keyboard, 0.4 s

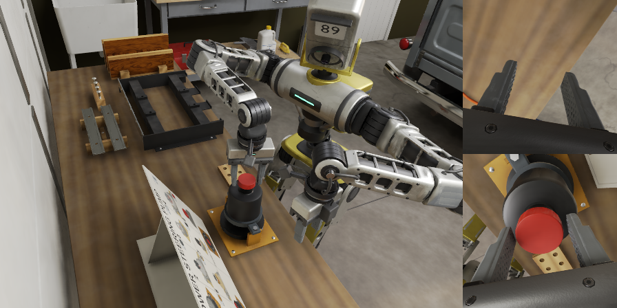R 79 643 696, 1 100 1, -99 1 -13, 57. L 215 646 536, 0 100 0, 78 0 63, 50. Base. Camera 828, 4 63 78, 100 -6 0

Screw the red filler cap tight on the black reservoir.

R> x15
